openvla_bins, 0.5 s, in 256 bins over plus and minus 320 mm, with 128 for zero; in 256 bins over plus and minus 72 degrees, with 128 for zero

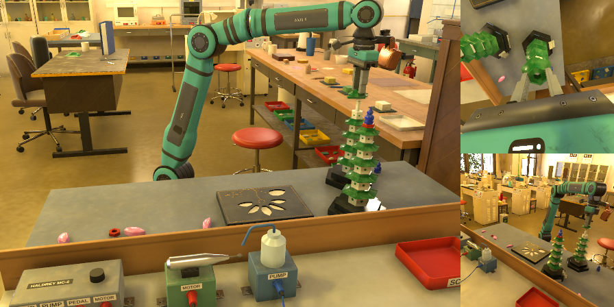R 408 -207 1305, -1 93 37, -19 -36 91, 33. Camera 619, 0 -93 -37

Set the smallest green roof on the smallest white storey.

128 128 128 128 128 128 52
